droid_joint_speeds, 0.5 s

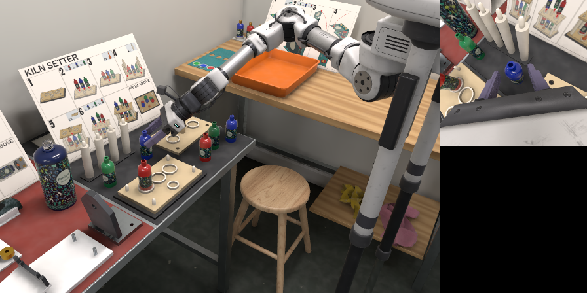R joints 19 98 -111 109 -138 32 67, 733 384 873, 43 63 -64, 82 -57 0, 58. Torso joints 634. Camera -136 999 1564, 56 -60 -57, -72 -69 3

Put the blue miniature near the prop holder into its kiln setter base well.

[-0.05, -0.09, -0.02, -0.08, -0.05, 0.00, -0.02, 0.47, 0.000]
